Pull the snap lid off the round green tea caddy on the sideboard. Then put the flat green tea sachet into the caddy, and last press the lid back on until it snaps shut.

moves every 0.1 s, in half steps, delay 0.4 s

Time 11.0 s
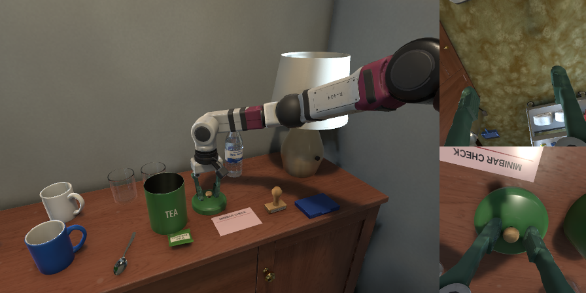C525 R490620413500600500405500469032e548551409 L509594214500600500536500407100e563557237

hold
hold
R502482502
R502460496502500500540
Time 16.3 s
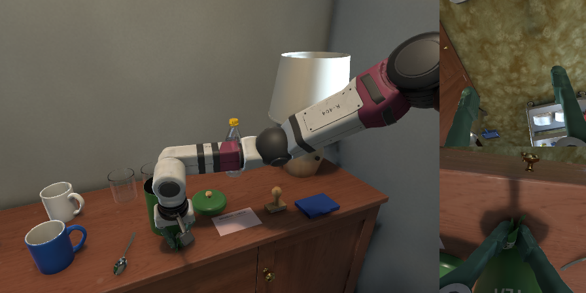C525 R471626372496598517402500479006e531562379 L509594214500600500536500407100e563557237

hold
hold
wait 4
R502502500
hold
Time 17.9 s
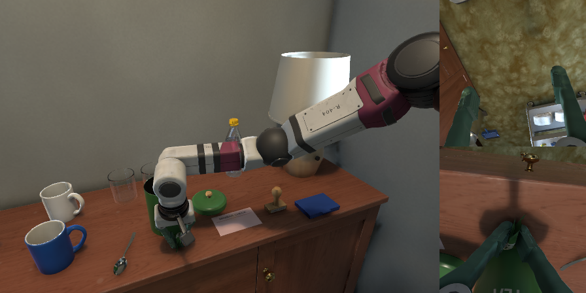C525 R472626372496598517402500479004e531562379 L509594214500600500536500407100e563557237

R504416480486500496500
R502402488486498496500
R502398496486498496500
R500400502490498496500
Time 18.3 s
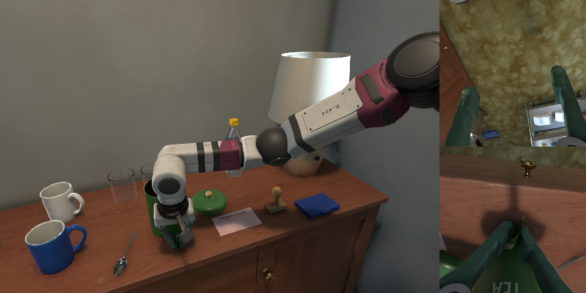C525 R472623369497599512402500479004e531562380 L509594214500600500536500407100e563557237

R494404512496496498500
R484418536500494500500
R476438560500494500500
R471466578500494498500
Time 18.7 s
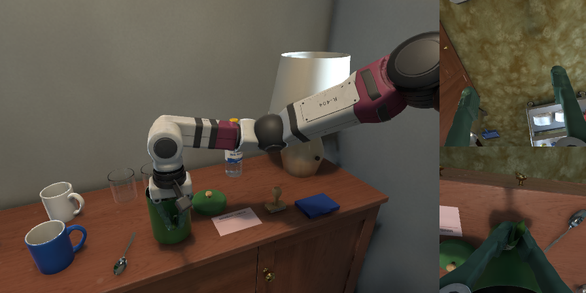C525 R473603366499600502402500479004e529555386 L509594214500600500536500407100e563557237

R467490586500494500500
R467502580502494502500
R472504566
R480504544502496502500
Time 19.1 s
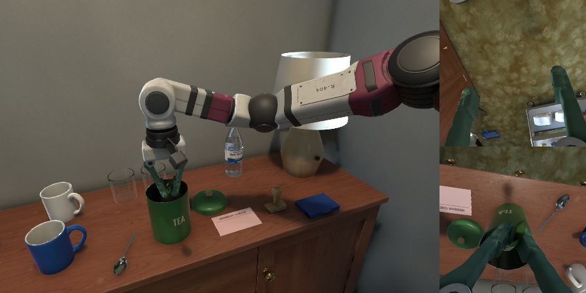C525 R469584376500600499403500474003e525541391 L509594214500600500536500407100e563557236

R488502528502496502500
R494500514
hold
hold
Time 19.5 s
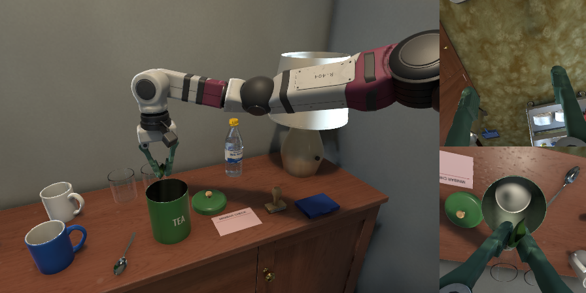C525 R463585392501600499404500471003e522533390 L509594214500600500536500407100e563557237

hold
R500500500500498500500
hold
hold
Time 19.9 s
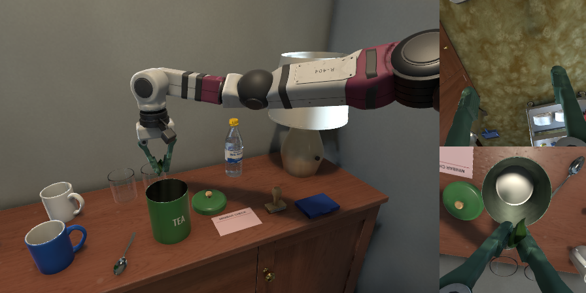C525 R461585394500600500405500470003e521532390 L509594214500600500536500407100e563557237

hold
hold
hold
hold
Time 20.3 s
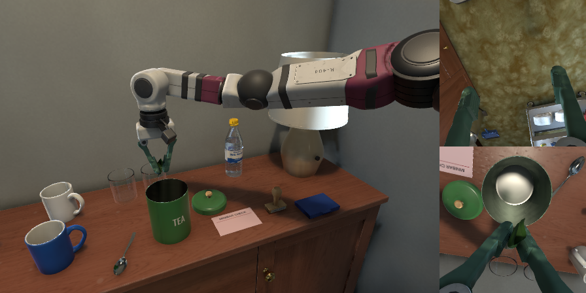C525 R461585394500600500405500469003e521532390 L509594214500600500536500407100e563557236

hold
hold
hold
hold
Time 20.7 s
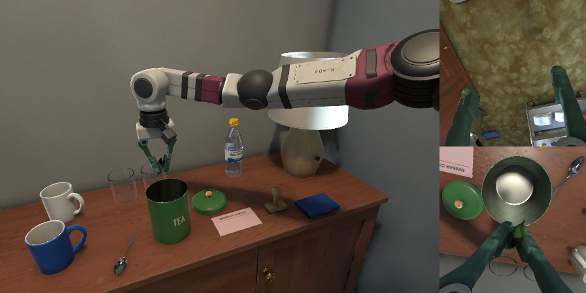C525 R461585394500600500405500469003e521532390 L509594214500600500536500407100e563557236

hold
hold
R502500500
hold
R500500500
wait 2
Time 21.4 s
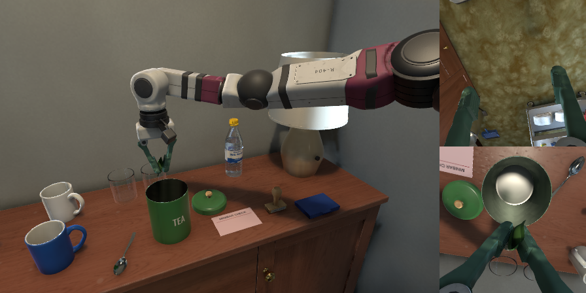C525 R461585394500600500405500469003e521532390 L509594214500600500536500407100e563557237

hold
hold
hold
hold
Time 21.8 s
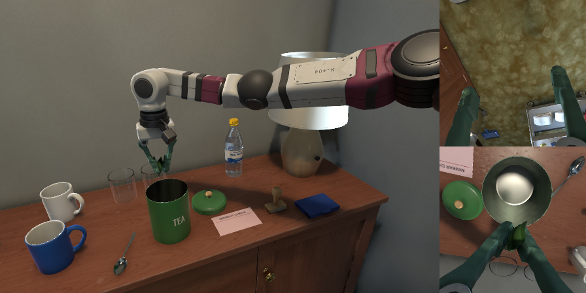C525 R461585394500600500405500469003e521532390 L509594214500600500536500407100e563557237

hold
hold
hold
hold
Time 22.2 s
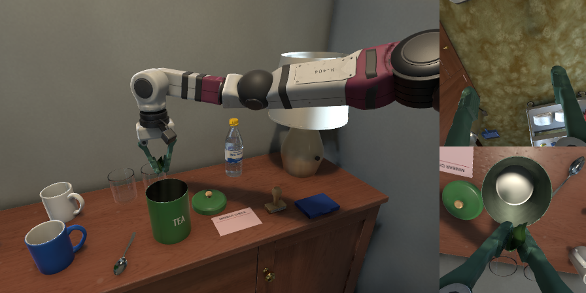C525 R461585394500600500405500469003e521532390 L509594214500600500536500407100e563557237

hold
hold
hold
hold
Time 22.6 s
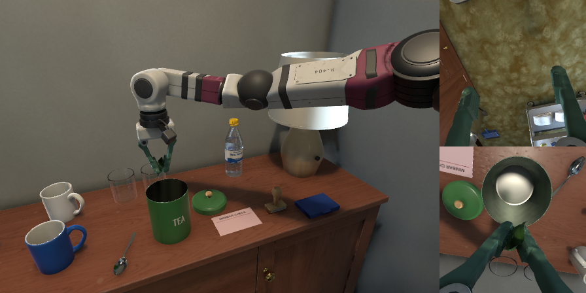C525 R461585394500600500405500469003e521532390 L509594214500600500536500407100e563557237

hold
hold
hold
hold
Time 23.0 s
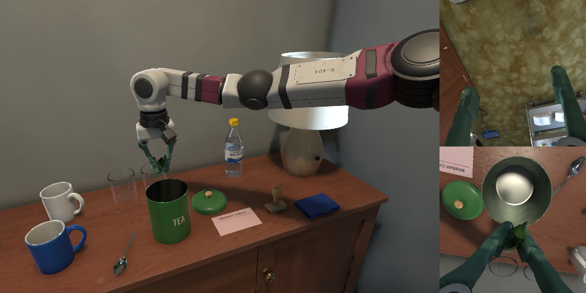C525 R461585394500600500405500469003e521532390 L509594214500600500536500407100e563557237

hold
hold
hold
hold
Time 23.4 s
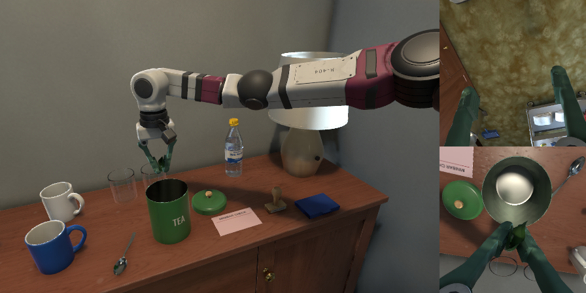C525 R461585394500600500405500469003e521532390 L509594214500600500536500407100e563557237

hold
hold
hold
hold
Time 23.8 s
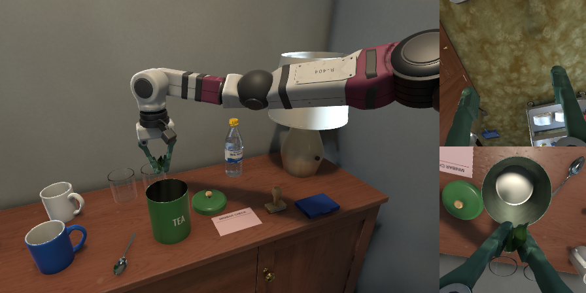C525 R461585394500600500405500469002e521532390 L509594214500600500536500407100e563557237

hold
hold
hold
hold
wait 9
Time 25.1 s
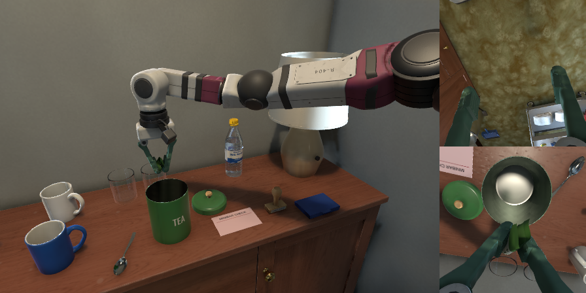C525 R461585394500600500405500469002e521532390 L509594214500600500536500407100e563557237

hold
hold
hold
hold
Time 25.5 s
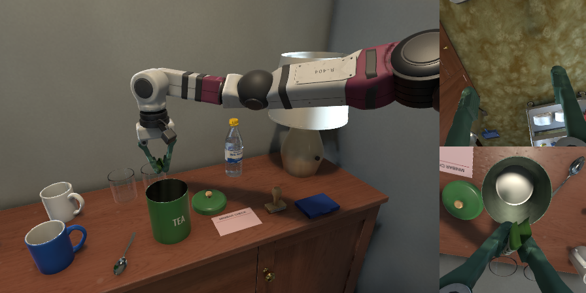C525 R461585394500600500405500469002e521532390 L509594214500600500536500407100e563557237

hold
hold
hold
hold
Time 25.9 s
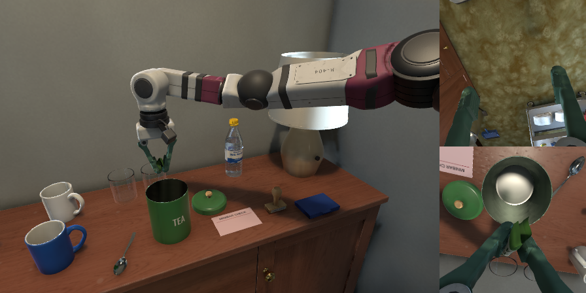C525 R461585394500600500405500469001e521532390 L509594214500600500536500407100e563557237

hold
hold
hold
hold
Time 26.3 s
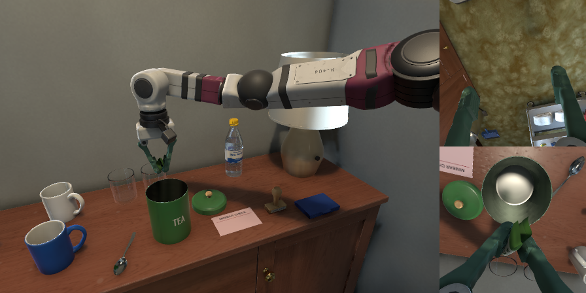C525 R461585394500600500405500469001e521532390 L509594214500600500536500407100e563557237

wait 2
R510500478
R520504456
R522530456
R516558468
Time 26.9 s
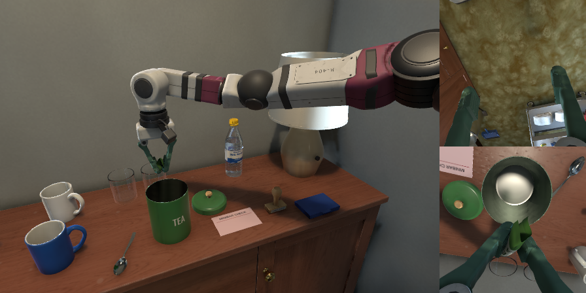C525 R461585394500600500405500469001e521532390 L509594214500600500536500407100e563557237

R508576482
R502584494
R500586500
R500578500
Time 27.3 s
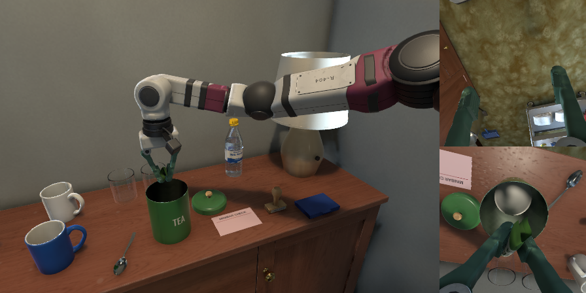C525 R465589387500600500405500469001e524539391 L509594214500600500536500407100e563557237

R500556500
R500534500500500502540
R500516500502500500540
R500506500502500500540
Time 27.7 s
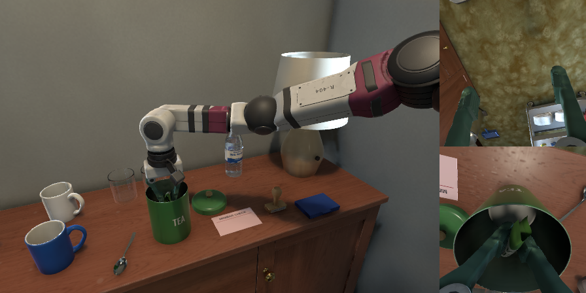C525 R465608385501600500405500469001e525546388 L509594214500600500536500407100e563557237

R500500500500500500540
R502500500500500500540
R500498500500500500540
R500498500500500500538
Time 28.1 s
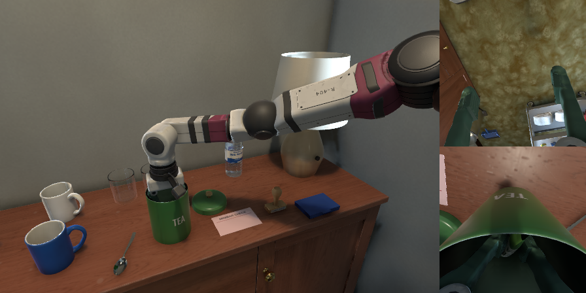C525 R465615385500600500405500469001e524548385 L509594214500600500536500407100e563557237

hold
hold
hold
hold
